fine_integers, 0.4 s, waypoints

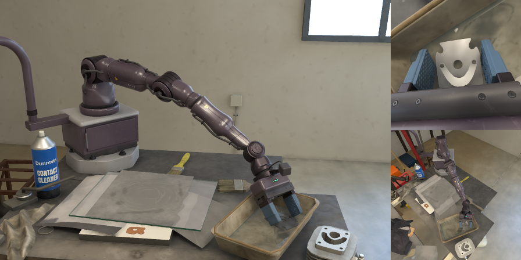R 657 175 27, 70 -4 -72, -6 -100 0, 66. Camera 1300 -621 616, -74 58 -34, 62 79 0
65724,17534,2701,28878,-851,11767,6566

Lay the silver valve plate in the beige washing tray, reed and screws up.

65641,17562,2709,28957,-861,11660,7565
